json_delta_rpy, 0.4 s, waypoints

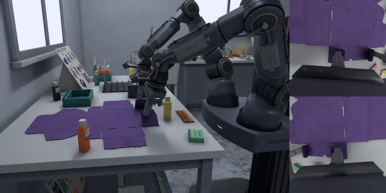R 503 -109 56, 21 33 -92, -1 -94 -34, 0. L 505 81 56, 20 -33 -92, -1 -94 34, 0. Base. Camera 663 909 353, -17 -95 -27, -98 18 0

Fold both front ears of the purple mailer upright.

{"right": {"position": {"x": -0.2, "y": 24.8, "z": -31.6}, "rotation": {"roll": 0.1, "pitch": 0.0, "yaw": 0.0}}, "left": {"position": {"x": -0.6, "y": -24.5, "z": -31.3}, "rotation": {"roll": -0.1, "pitch": 0.0, "yaw": 0.0}}}
